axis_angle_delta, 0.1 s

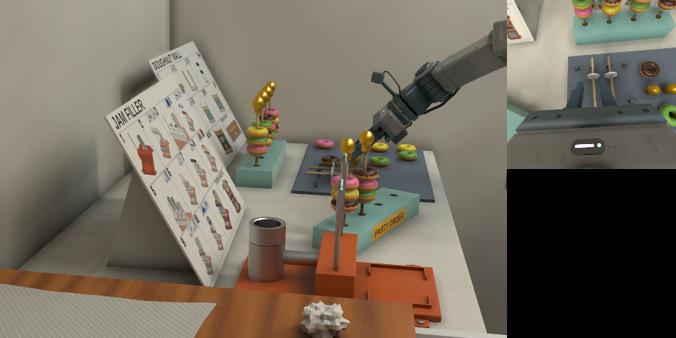R 548 -57 83, 68 -17 -71, -24 -97 1, 30. Base. Camera 923 1522 485, -9 -96 -27, -100 9 2

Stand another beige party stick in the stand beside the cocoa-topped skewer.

position: 0.0 -0.2 -1.5; rotation: -0.25 -0.97 -0.03 0.7
base: 0.0 0.0 0.0
